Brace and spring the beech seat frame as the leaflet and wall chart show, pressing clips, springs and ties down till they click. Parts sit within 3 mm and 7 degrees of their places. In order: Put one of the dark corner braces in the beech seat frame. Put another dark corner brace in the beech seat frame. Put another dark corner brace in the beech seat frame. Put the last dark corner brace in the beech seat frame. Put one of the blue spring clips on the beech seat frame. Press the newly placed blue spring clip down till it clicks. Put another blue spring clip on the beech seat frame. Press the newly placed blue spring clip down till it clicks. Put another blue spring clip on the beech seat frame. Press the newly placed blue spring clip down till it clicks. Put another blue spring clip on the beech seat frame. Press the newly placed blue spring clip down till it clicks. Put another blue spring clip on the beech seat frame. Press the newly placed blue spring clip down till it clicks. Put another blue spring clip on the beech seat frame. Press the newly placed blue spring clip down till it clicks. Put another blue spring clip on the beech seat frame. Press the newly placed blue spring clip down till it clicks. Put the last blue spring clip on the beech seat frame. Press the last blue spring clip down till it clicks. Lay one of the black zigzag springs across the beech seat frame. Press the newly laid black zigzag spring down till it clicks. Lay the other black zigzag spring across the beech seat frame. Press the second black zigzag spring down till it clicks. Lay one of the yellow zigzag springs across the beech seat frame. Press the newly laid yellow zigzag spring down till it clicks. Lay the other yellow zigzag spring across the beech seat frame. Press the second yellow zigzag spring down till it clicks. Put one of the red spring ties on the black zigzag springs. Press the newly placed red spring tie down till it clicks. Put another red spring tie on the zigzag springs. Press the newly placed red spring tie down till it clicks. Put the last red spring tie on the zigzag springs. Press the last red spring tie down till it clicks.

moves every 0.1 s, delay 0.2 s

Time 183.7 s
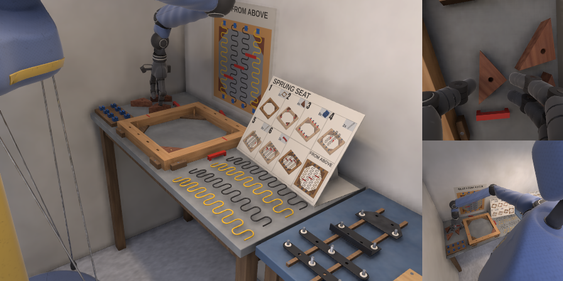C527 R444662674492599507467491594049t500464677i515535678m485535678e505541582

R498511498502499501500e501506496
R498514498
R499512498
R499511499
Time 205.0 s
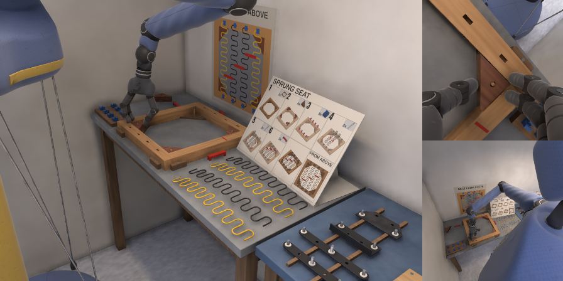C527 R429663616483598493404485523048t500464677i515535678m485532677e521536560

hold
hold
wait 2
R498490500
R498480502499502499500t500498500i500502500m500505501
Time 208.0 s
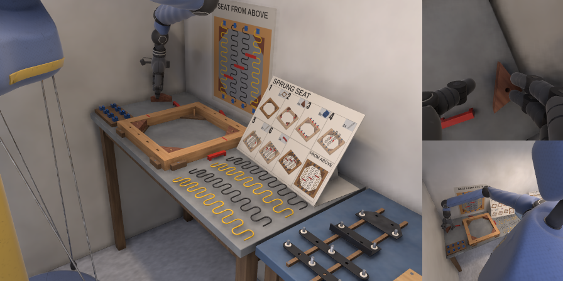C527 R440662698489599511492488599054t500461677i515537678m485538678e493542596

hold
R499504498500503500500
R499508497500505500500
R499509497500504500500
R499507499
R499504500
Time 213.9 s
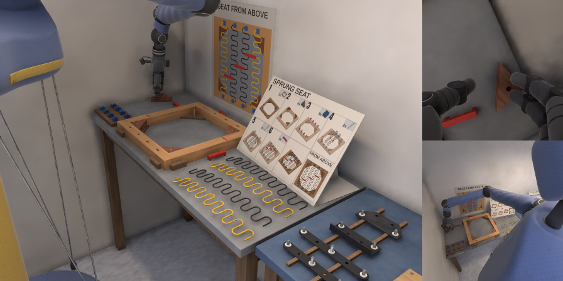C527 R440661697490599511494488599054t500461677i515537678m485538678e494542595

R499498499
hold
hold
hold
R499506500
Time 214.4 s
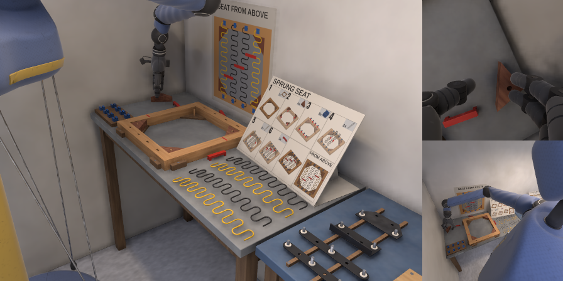C527 R440660696490599511494488599054t500461677i515537678m485538678e494542594

R500512501
R499513501
R499509501
hold
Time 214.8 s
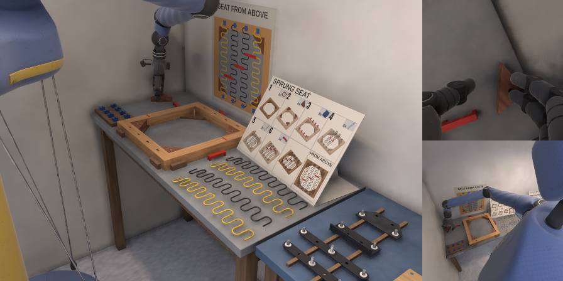C527 R440664697490599511494488599054t500461677i515537678m485538678e493544595

R499500499
hold
hold
hold
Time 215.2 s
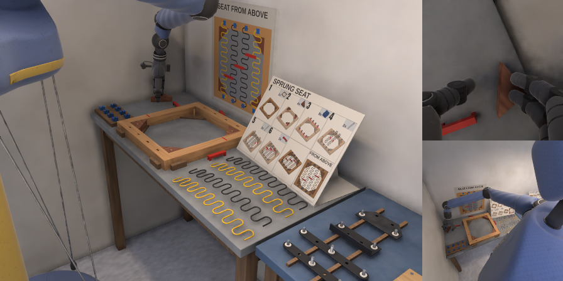C527 R440666697490599511494488599054t500461677i515537678m485538678e493546595

R498500500
hold
R498501499
R499501499
R502501495
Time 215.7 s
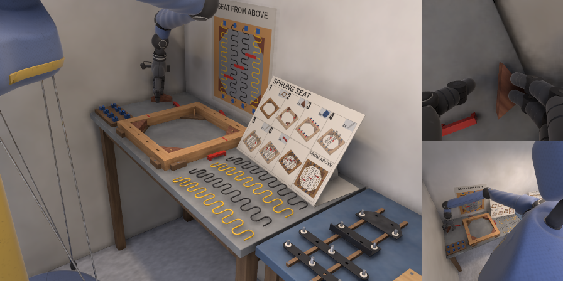C527 R440666697490599511494488599054t500461677i515537678m485538678e492546595

R504501492
R506501490m500499500
R507502489m500497500
R506502488
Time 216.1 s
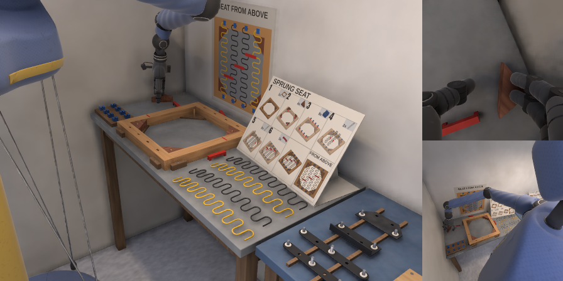C527 R441667695490599512494488599055t500461677i515537678m485540678e494546593

R506502488
R507503489m500495500
R506503490m500495499
R503503493m500494499
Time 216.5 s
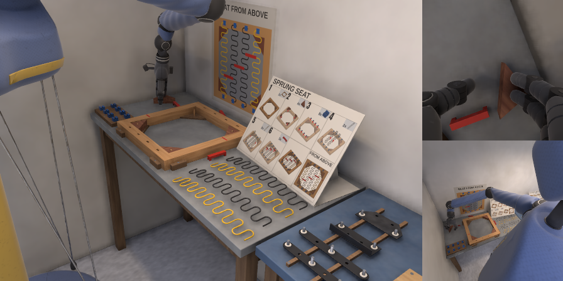C527 R445667690490599512494487599055t500461677i515537678m485540678e499546588

Rm500493499
hold
Rm500493500
R499498500500500500500
R500492499499500500500m500493500
R500487499497501500500m500496500
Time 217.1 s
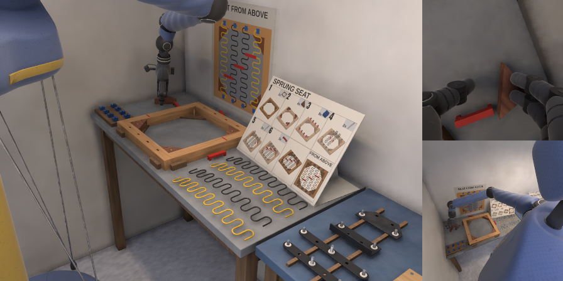C527 R446667689490599513494487599054t500461677i515537678m485539678e500546586

R500484506496501498500m500501500
R500486513495500496500m500504501
R501491521493500495500
R502497524492500494500m500503500
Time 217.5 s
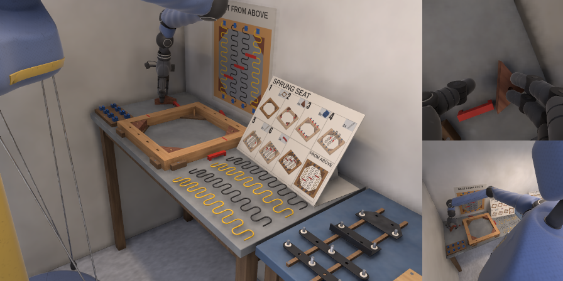C527 R446663689491599510495489599052t500461677i515537678m485533678e499544589

R501501519494500494500
R501502510496500496500
R501501503
hold
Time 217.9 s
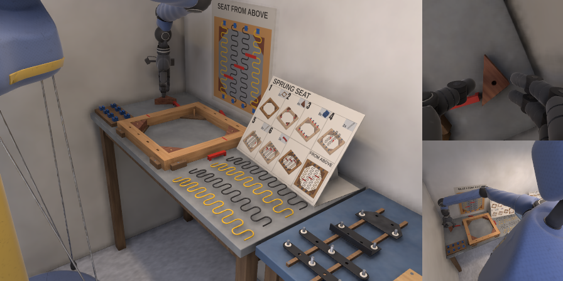C527 R448662699498600499494500600054t500461677i515537678m485537678e485540604

hold
hold
hold
hold
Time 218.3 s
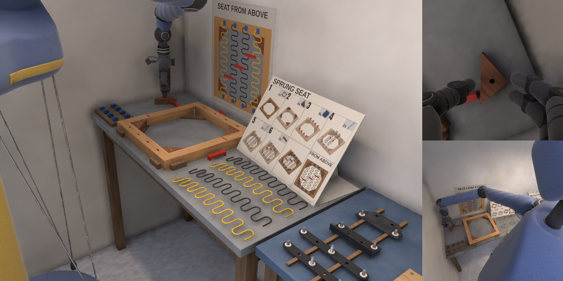C527 R448662699499600499494501600054t500461677i515537678m485537678e484540605

R498499500
R498499500
hold
hold
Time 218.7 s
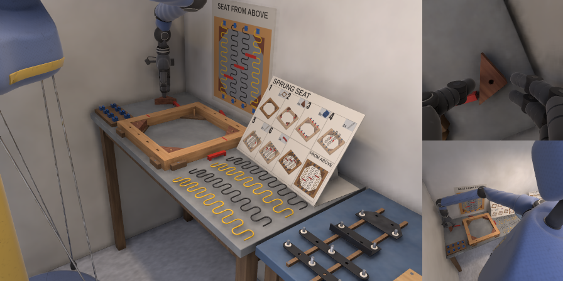C527 R448662699499600499494501600054t500461677i515537678m485537678e484540605

R500504499
R501510498501500499500
R501512498
R501511498
R499510499
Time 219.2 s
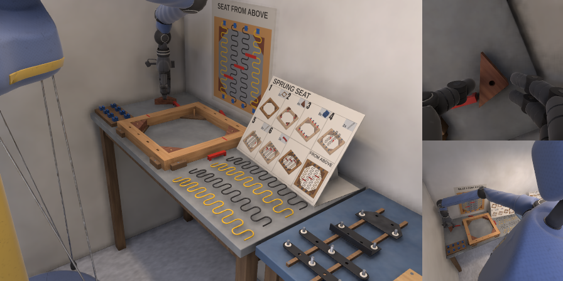C527 R449666699500600499494501600054t500461677i515537678m485537678e483542604

R498510499e493504505
R498506499e495502504
hold
hold
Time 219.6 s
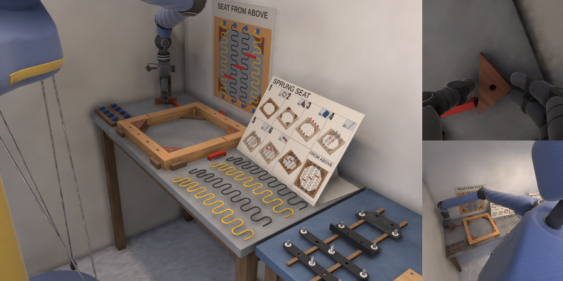C527 R449670699500600499494501600054t500461677i515537678m485537678e482544605

Rt500505500i500496500m500496500
Ri500495500m500495500
Rt500506500i500495500
Rt500506500i500495500m500495500
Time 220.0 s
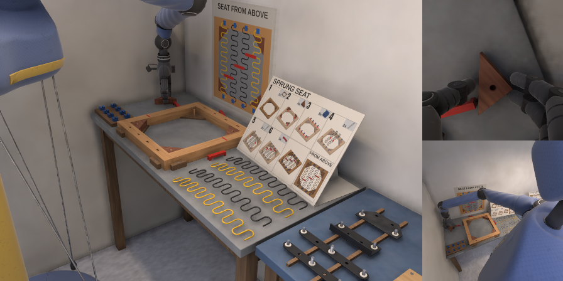C527 R449670699500600499494501600050t500464677i515536678m485536678e483544605

Rt500506500i500495500m500495500
Rt500506500i500495500
Rt500501500i500499500m500499500
Rt500505498i500497499m500497499
Rt500508497i500494498m500494498
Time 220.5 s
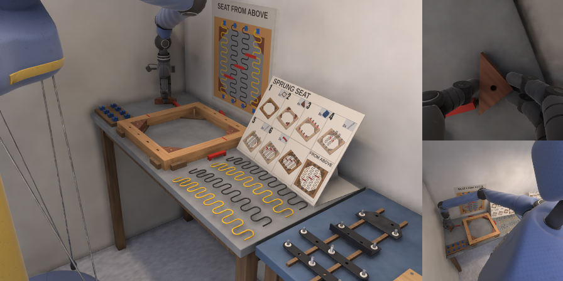C527 R449670699500600499494501600039t500469677i515530679m485531678e482544605

Rt500511497i500492498m500492498
Rt500510497
Rt500510497i500492498
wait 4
R499498499
hold
hold
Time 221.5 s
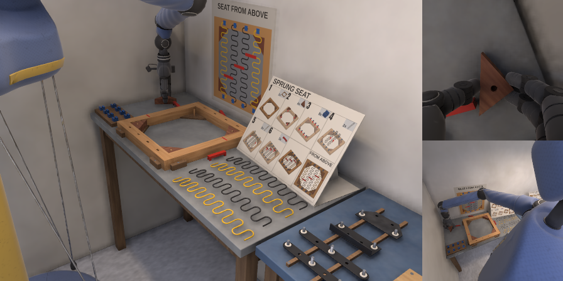C527 R449670699500600499494501600036t500471676i515530678m485530678e482544605

R499498500
hold
R499497499
R499490499
R499481499
R501470497500501500500
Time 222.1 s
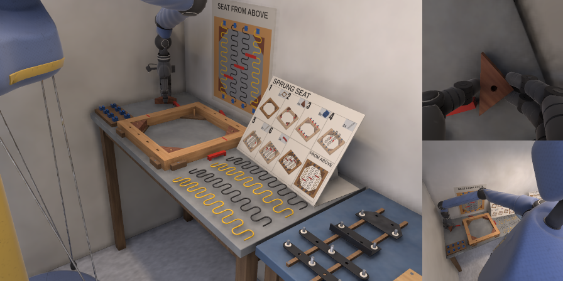C527 R449670698500600499494501600036t500471676i515530678m485530678e483543604

R505463492e514474497
R515465482499503500500e522468491
R522473472499505500500e529477480
R530486462499506500500e534491469
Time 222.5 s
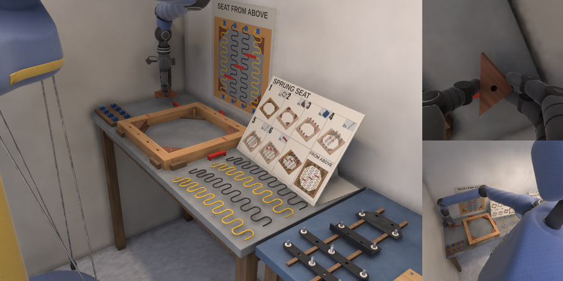C527 R451657696500600500495500600036t500471676i515530678m485530678e491533601

R535494456500507500500e537498461
R537499454499507500500e535502458
R536499454499507501500e533501457
R534499456499507500500e530500457
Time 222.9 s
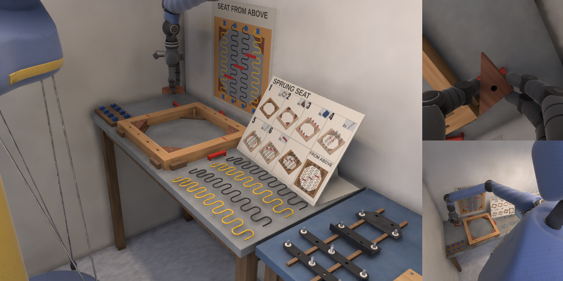C527 R462652682500600500504500600036t500471676i515530678m485530678e503530589

R534499457500507500500e528499457
R528502464499506500500
R522505472499505500500
R512511483
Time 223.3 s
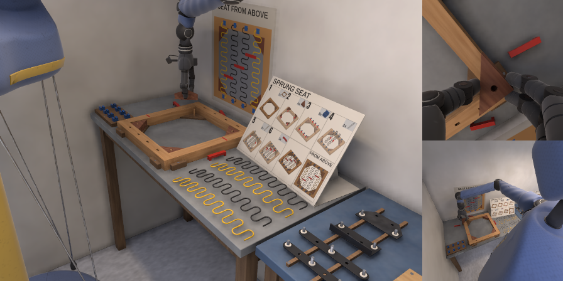C527 R478652662500600500514500599036t500471676i515530678m485530678e517529569

R504513493500501500500
R500509498
hold
hold
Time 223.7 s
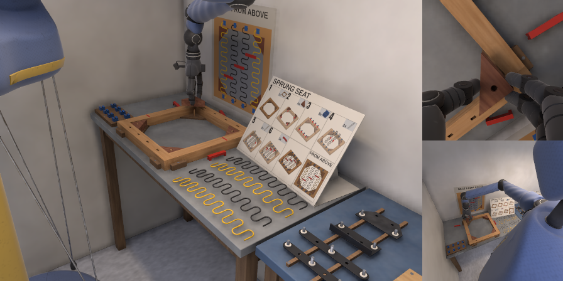C527 R485656654500600500519500598036t500471676i515530678m485530678e521531561

hold
R499500499
R498502499
R498504499499500501500
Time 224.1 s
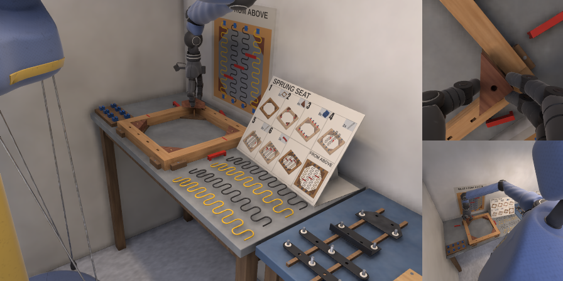C527 R485657654500600500519500598036t500471676i515530678m485530678e521532561

R498504499
R498503499
R499503500
R499504501
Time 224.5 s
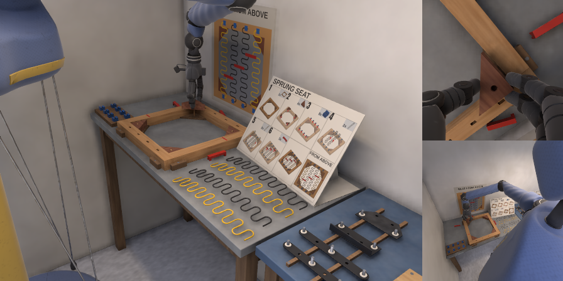C527 R485660654499600499519501598036t500471676i515530678m485530678e521534561

R499503501
hold
hold
R498499499
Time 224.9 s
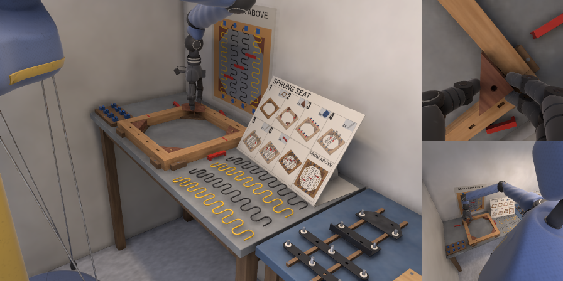C527 R485661654499600499519501598036t500471676i515530678m485530678e520535562

R498501499
R499503499t500507498i500494498m500494498
Rt500502500i500498500m500498500
Rt500499500i500501500m500501500
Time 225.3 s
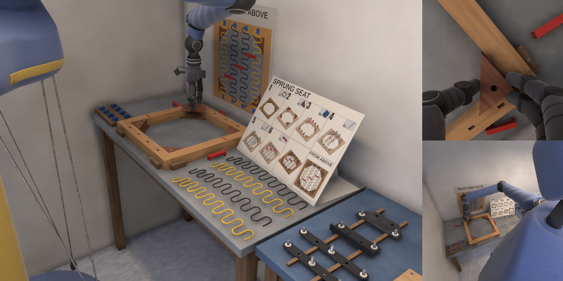C527 R485662654499600499519501598036t500471676i515530678m485530678e520535562

Rt500498500i500503500m500503500
R498500500t500497499i500504500m500504500
R498500500t500496499i500505500m500505500
Rt500494500i500506501m500507501
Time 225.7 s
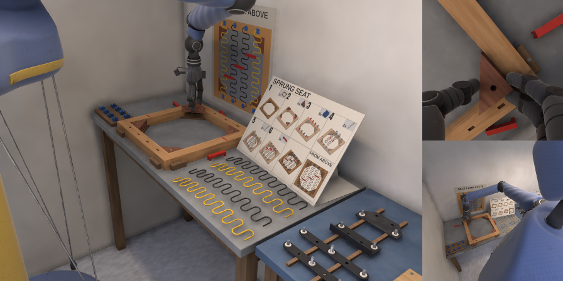C527 R485662654499600499519501598040t500469677i515531678m485531677e520535561

Rt500496500i500507501m500507501
Rm500507501
Ri500506501m500506501
Rm500505501
hold
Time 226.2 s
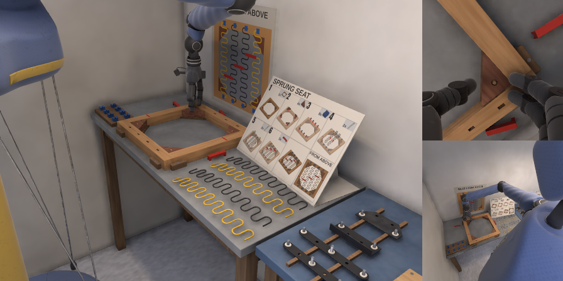C527 R485662654499600499519501598051t500463676i515535678m485536677e520535561

Rm500504501
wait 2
R499491500
R497482499499499500500t500504500i500498500m500499501e502489501
R489476498500494500500t500511500i500488500m500488500e502486503
R479477496500487500500t500511501e501488504
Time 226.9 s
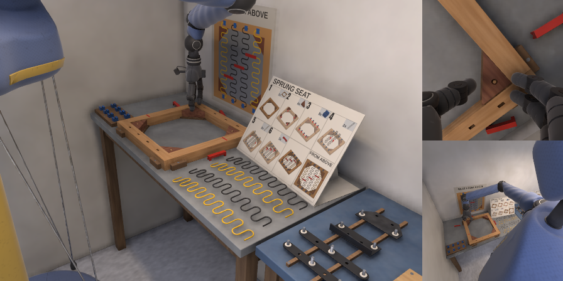C527 R485660654499600499519501598054t500463676i515539678m485540678e520535561

R465486493500477500500t500504501i500488500m500487500e498493507
R454495491500469500500t500503500i500494500m500494500e494496513
R446498490500464500500t500502499i500499499m500499499e490498519
R442499490500462500500t500506498i500497499m500498499e488500521
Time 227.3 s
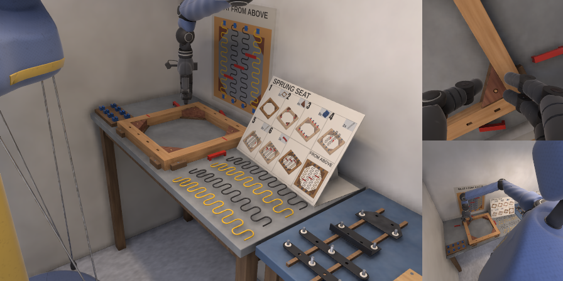C527 R471653651499600499486500599030t500473677i515525678m485526679e520529564

R441499489500461500500t500501500i500499500m500498500e487500522
R440499488500461500500e485499525
R441499488500461500500e483498527
R441499489500461500500e480499529
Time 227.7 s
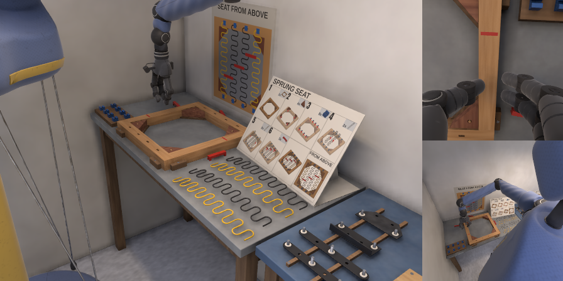C527 R446653647500600500434500575026t500476676i515524678m485524678e514528575

R441498489500461500500e477501530
R441499488500461500500e475501531
R442499488500462500500e474500531
R446500489500464500500e472502530
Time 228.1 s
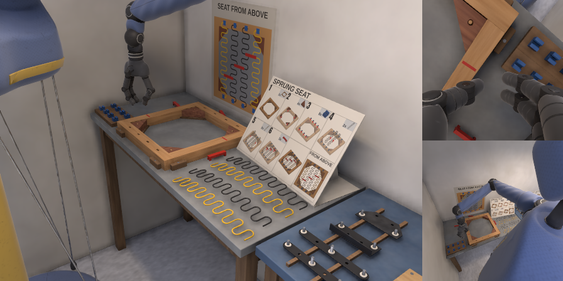C527 R421653642500600500403500525026t500475677i515524678m485524678e504527589

R457506491499471500500e475506524
R468512494499480500500e481509517
R482516497500489501500e489512507
R492517498500495501500
